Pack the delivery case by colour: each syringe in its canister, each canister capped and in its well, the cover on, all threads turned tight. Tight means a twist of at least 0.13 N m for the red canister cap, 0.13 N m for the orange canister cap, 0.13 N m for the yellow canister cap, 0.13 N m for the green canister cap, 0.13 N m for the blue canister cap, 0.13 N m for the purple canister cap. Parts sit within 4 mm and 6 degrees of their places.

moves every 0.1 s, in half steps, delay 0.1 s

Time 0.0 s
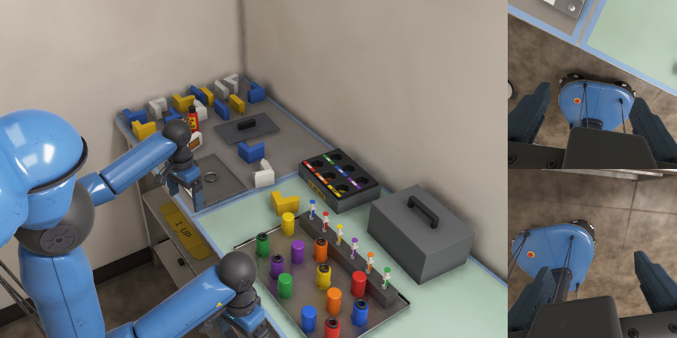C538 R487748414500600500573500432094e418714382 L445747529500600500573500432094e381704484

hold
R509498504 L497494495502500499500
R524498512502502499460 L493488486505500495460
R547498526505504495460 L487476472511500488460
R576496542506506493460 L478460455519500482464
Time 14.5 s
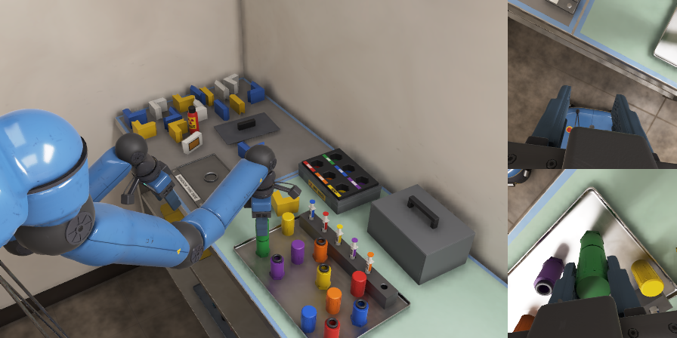C538 R499750503500600500511500599035e456693435 L437732513523594525573500432050e360713466

R500502500500608500500
R500502500500608502500
R500502500500606502500
R498502500500606502500
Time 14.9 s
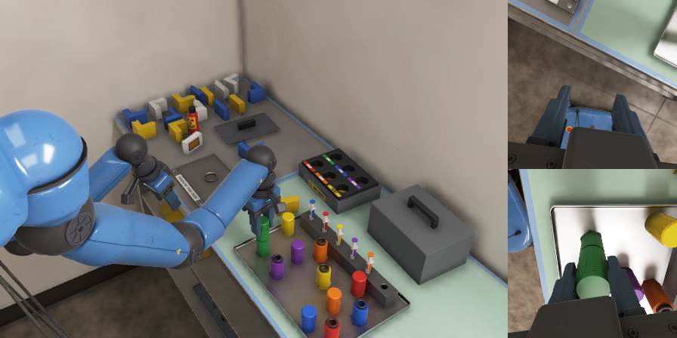C538 R499750503500600500580500560035e456693435 L437732513523594525573500432050e360713466

R498502500500606500500
R500502500500606502500
R500502500501608502500
R498502500500608500500
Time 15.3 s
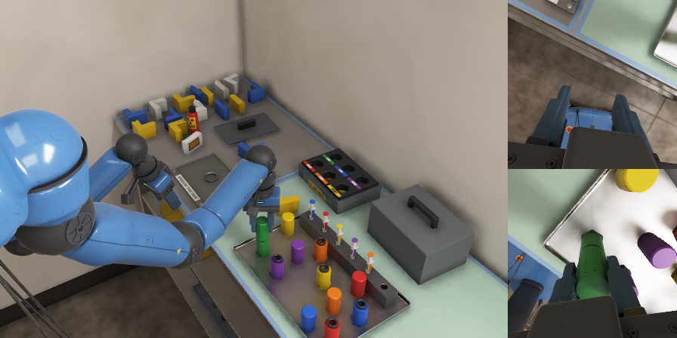C538 R499750503500600500599500483035e456693436 L437732513523594525573500432050e360713466

R498502500500606500500
R500502500501606502500
R500502500501606502500
R498502500502606500500
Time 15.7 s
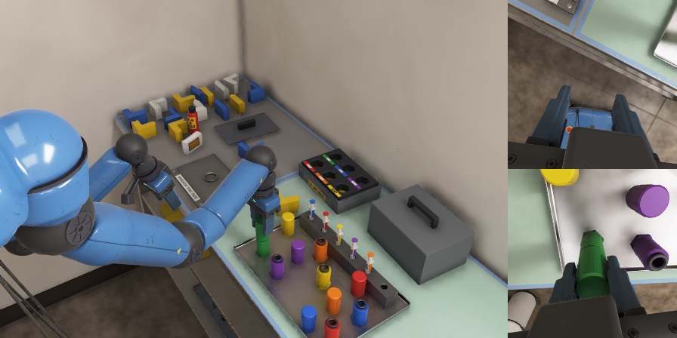C538 R499750503500600500555500416035e456693435 L437732513523594525573500432050e360713466

R498502500502606500500
R500502500502606500500
R500502500502608500500
R500502500500606500500
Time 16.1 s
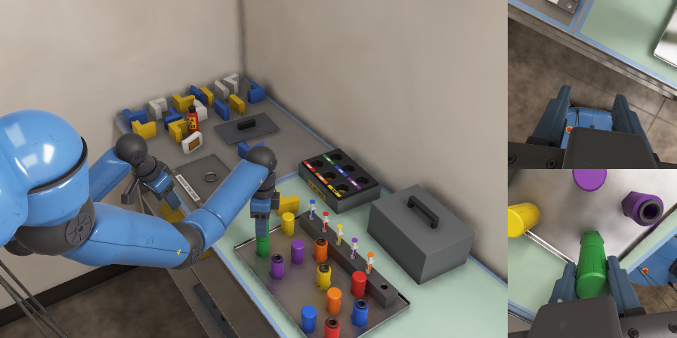C538 R499750503500600500477500403035e456693435 L437732513523594525573500432050e360713466

R500502500500602500500
R500502500500594498500
R498502500500570498500
R500500500500542498500
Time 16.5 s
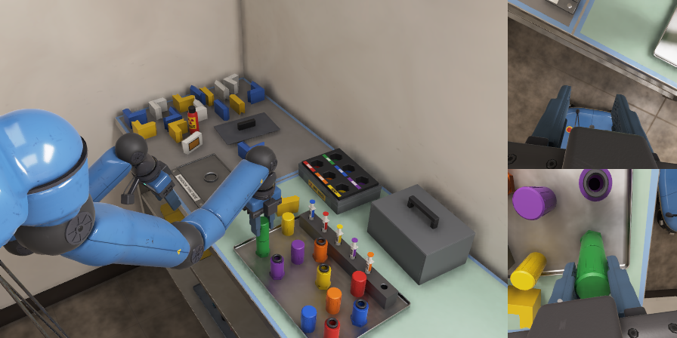C538 R499751503500600500416500446035e456693435 L437732513523594525573500432050e360713466

R500486500500520500500
R500470500500504500500
R502448500502488499500
R505436495502476499500
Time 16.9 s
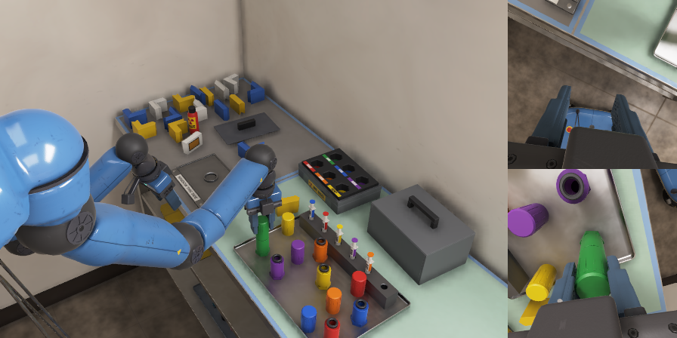C538 R499748503500600500407500464035e456693435 L437732513523594525573500432050e360713466

R519430482502458499500
R533430467503442497500
R551438453503428497500
R564448442501418494500
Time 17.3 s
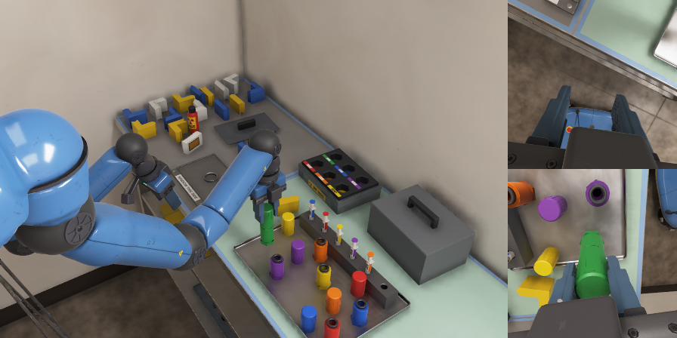C538 R503734499501600502422502437035e458694434 L437732513523594525573500432050e360713466

R573460434501414494500
R576470429500414494500
R578476427498414493500
R579478425498414493500
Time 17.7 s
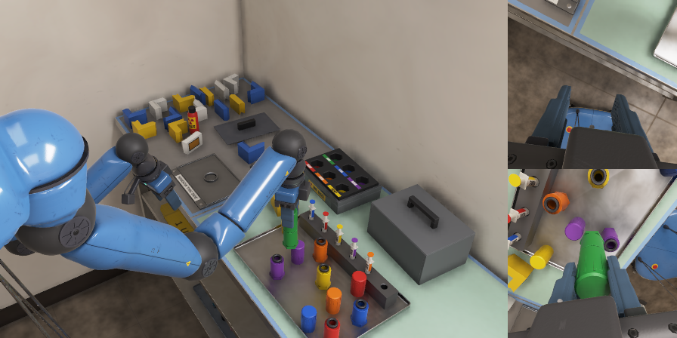C538 R519726485503600504475505403035e465694428 L438732513523594525573500432050e360713466

R577480427495416495500
R577480427495416495500
R578480427495414497500
R579480425495414497500
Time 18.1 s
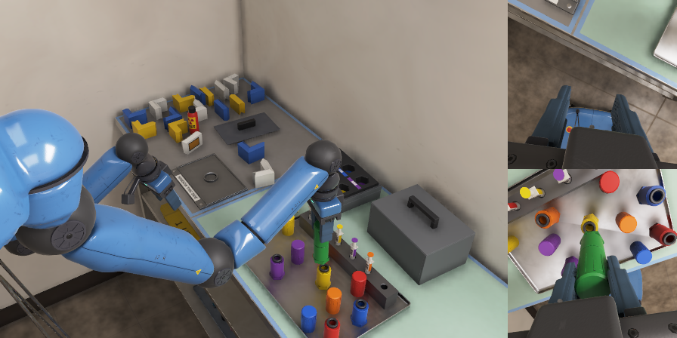C538 R536723469504600504539502408035e473692422 L437732513523594525573500432050e360713466

R577480427495416497500
R577480427494416499500
R577478427494416500500
R574478430496418501500
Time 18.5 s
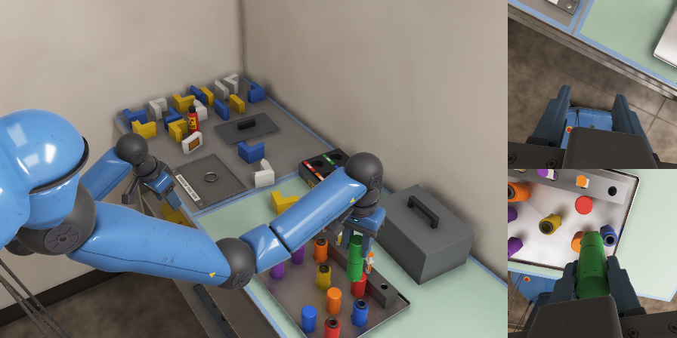C538 R554720452503600502587498451035e484686416 L438732513523594525573500432050e360713466

R568480435496424501500
R560482441496432501500
R544484458498448501500
R528486472500466502500
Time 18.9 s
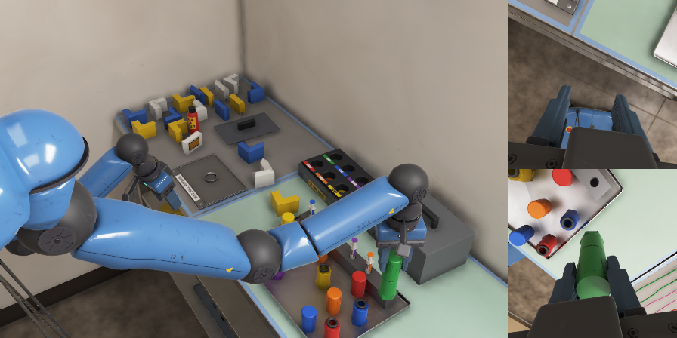C538 R570717438501600500600499506035e496675411 L438732513523594525573500432050e360713466

R512490486500484500500
hold
hold
R497492503500500500500
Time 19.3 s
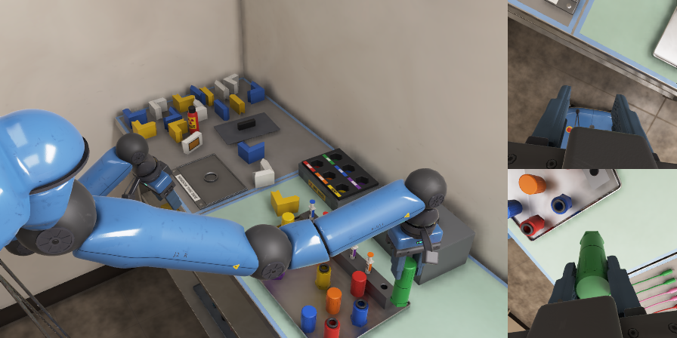C538 R574716434500600500598500522035e499671409 L438732513523594525573500432050e360713466

hold
R498494500
hold
hold
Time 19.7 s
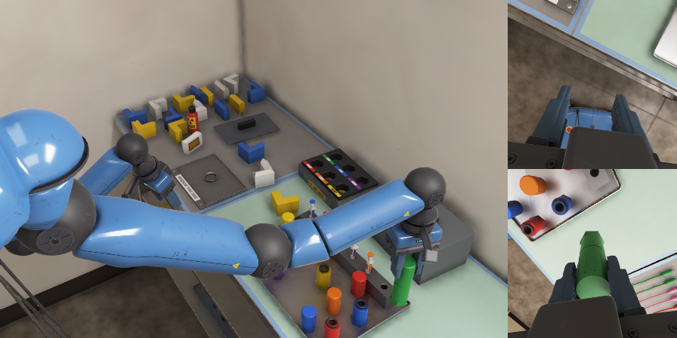C538 R574716434500600500598500522035e499671410 L438732513523594525573500432050e360713466

R496492499
hold
hold
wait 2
B503502501
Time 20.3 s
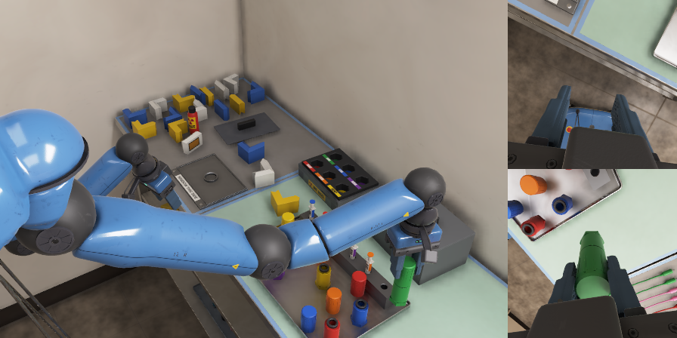C538 R574716434500600500598500522035e499671409 L438732513523594525573500432050e360713466

B506504503
B509506504
B512508505
B515511506
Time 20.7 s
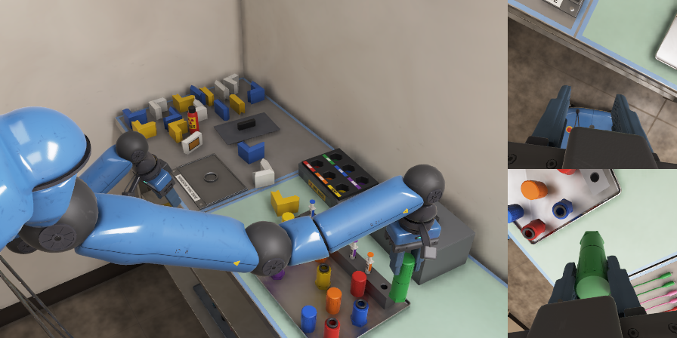C538 R574716437500600500598500522035e499671413 L437732515523594526574501433050e360713468

B517513507
B520514508
B522515510
B524517511
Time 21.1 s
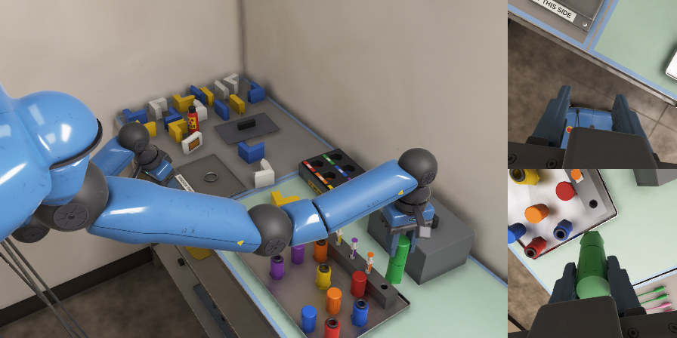C538 R574716452500600500597500524035e500671425 L436732526522594526575500434050e360713477

B526519511
B529520512
B530521513
B531522513
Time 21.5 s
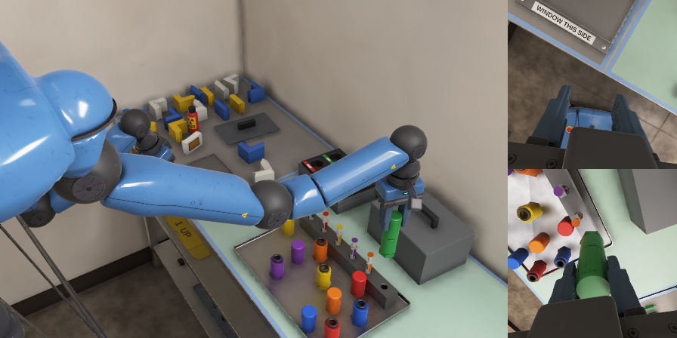C538 R575716472500600500596500528035e501671444 L434732542521594527578500437050e359713491

B532523513
B533523514
B534524515
B535524515
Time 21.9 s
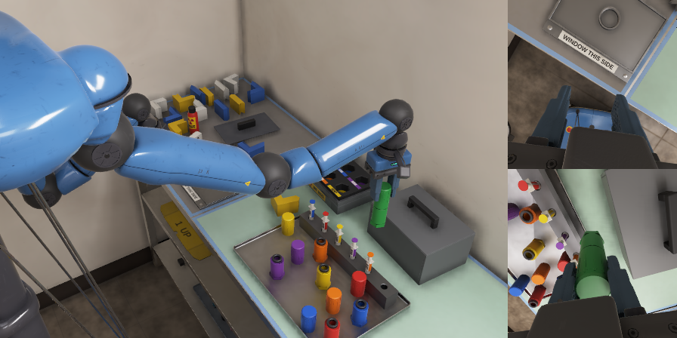C538 R574716499500600500595500532035e502671466 L430732563520594528580500440050e358713508

B535525515
B534524515
B534524514
B533524514
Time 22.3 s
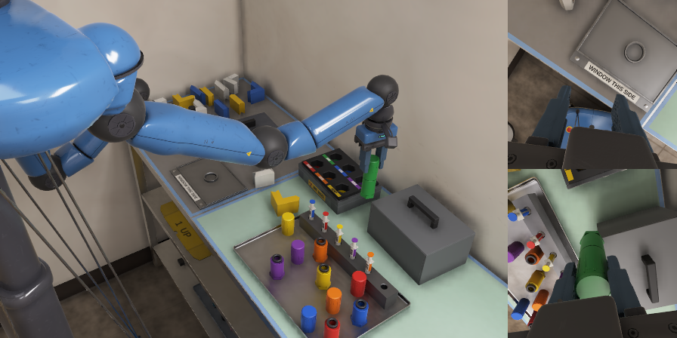C538 R572716527500600500593500536035e501671491 L425732584519594528583500444050e356713526

B533523514
B531522514
B530521513
B528520512
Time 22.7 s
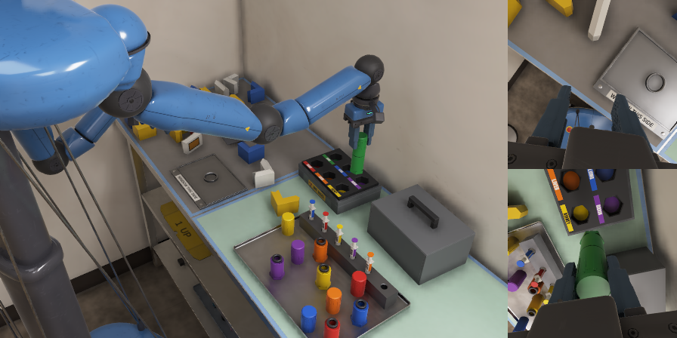C538 R568716553500600500592500540035e500671515 L419732604518594529585500448050e353713543

B527519511
B525517510
B523516510
B520514509
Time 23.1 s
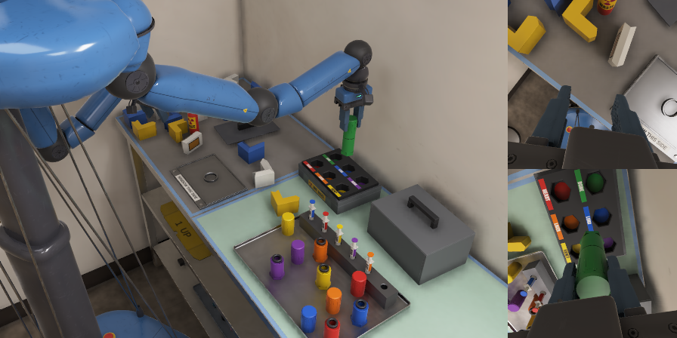C538 R565716575500600500590500543035e498671534 L414732620517594530587500451050e350713557

B517512508
B515510506
B512509505
B509507504
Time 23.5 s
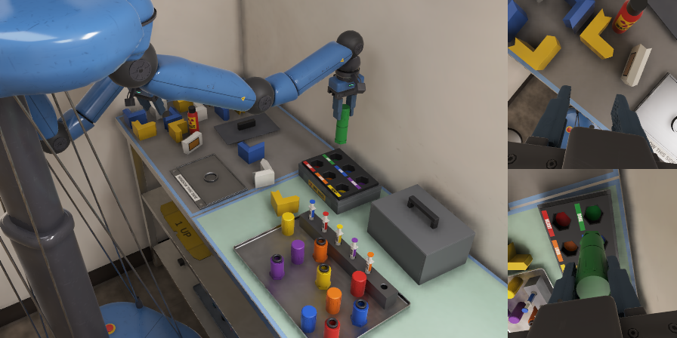C538 R562716589500600500589500546035e496671546 L410732631516594530588500453050e348713566

B506504503
B503502501
hold
hold
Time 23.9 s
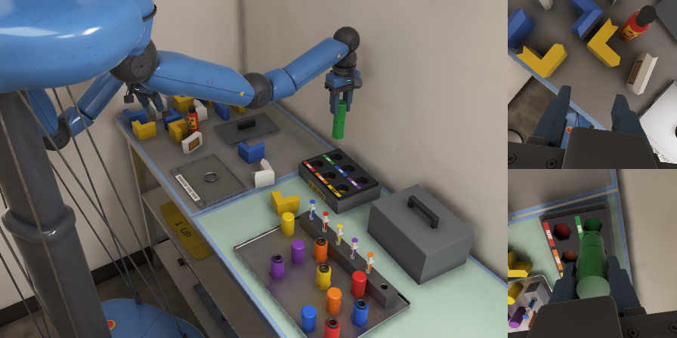C538 R561716595500600500589500546035e495671551 L409732635516594530589500454050e347713569

hold
hold
hold
hold
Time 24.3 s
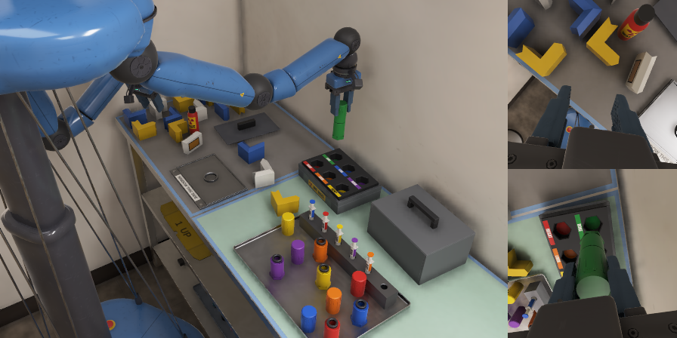C538 R561716594500600500589500546035e495671551 L409732634516594530589500454050e347713569

hold
R500508502500494500500
R499528506500488500500
R499556506500484500500
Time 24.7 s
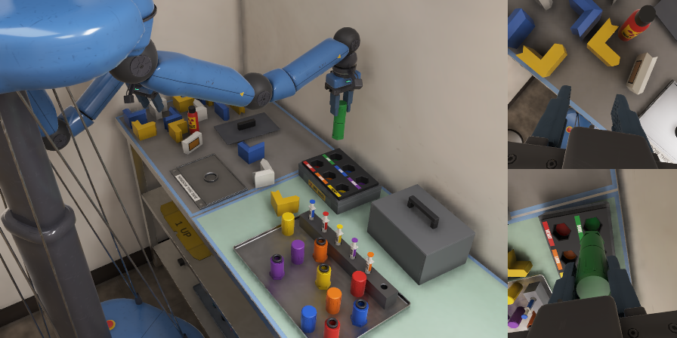C538 R561716594500600500588500547035e495671551 L409732635516594530589500454050e347713569

R499574504500480498500
R498564501500482498500
R498540500500488500500
R499514498500494500500
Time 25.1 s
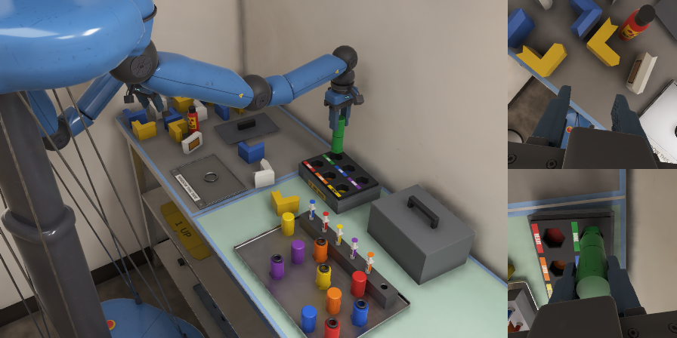C538 R561732596500600500581500559035e494673551 L409732635516594530589500454050e347713569

R499498498
hold
hold
R498494500
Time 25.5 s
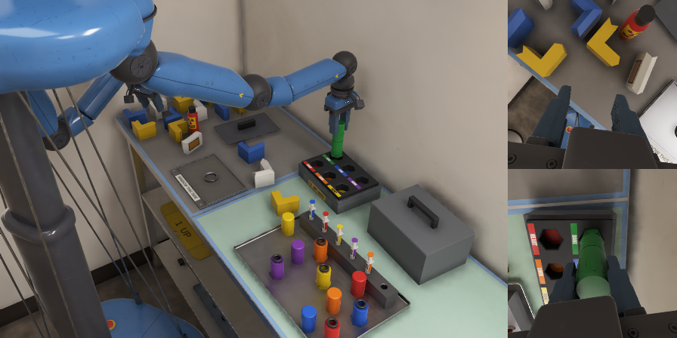C538 R561735595500600500579500561035e494672551 L409732634516594530589500454050e347713569

R498496500
R498504500
R498512500
R497518497
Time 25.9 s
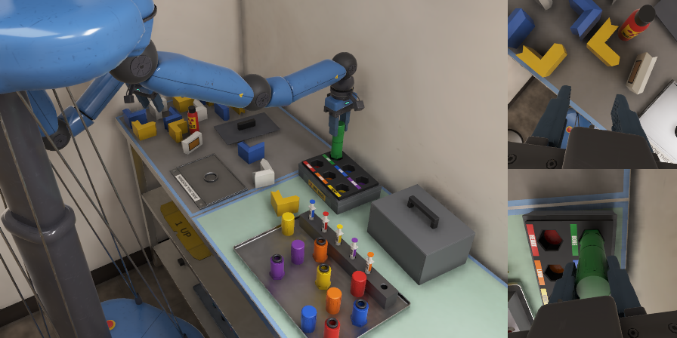C538 R561736595500600500579500561035e494672551 L409732635516594530589500454050e347713569

R497522497
R498524500
R500518500500502500500
R500508500500512500500
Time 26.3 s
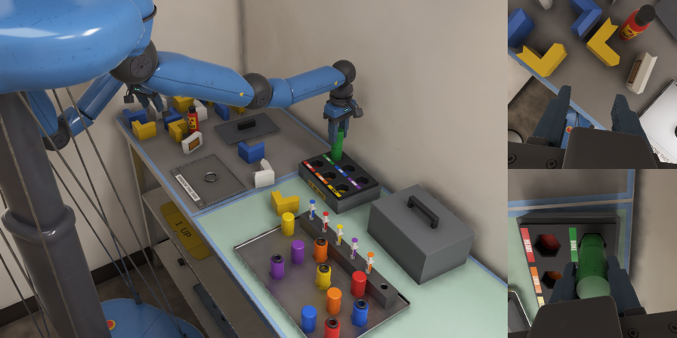C538 R561742595500600500579500561035e495671551 L409732634516594530589500454050e347713569

R500498500500528500500
R500496500498554500500
R500496500498578500500
R500496500500592500500
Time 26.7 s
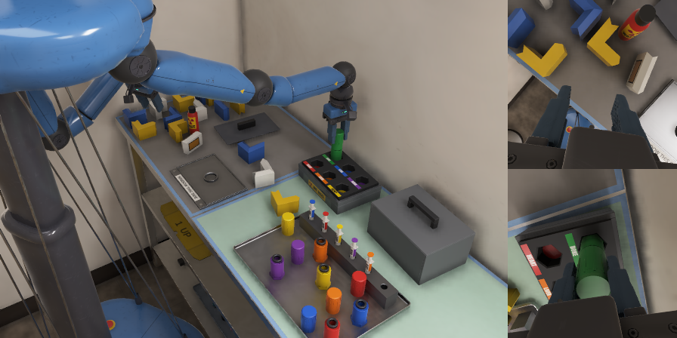C538 R561743595500600499594500534035e496669552 L409732634516594530589500454050e346713569

R500498500500598500500
R500498500500602500500
R500498500500602498500
R500498500500602500500
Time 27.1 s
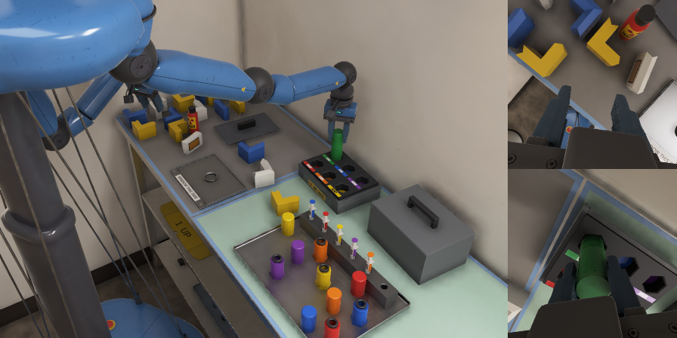C538 R561743595500600499592500460035e496668552 L409732634516594530589500454050e347713569

R500498498500602500500
R500498498500602500500
R500498498500600500500
R498498500500602498500
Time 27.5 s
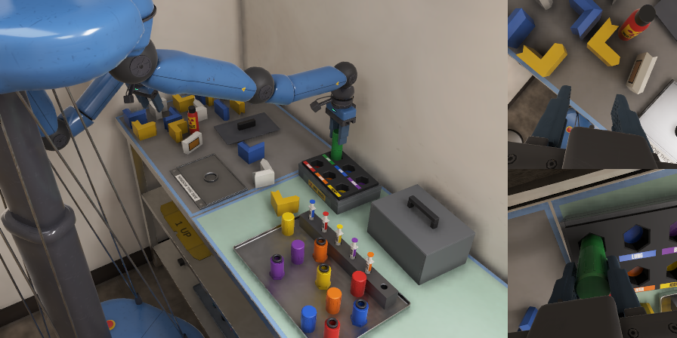C538 R561743595499600499538500407035e497668552 L409732634516594530589500454050e346713569

R498498500500602498500
R500496498500602500500
R500496498502600500500
R498496500500596500500
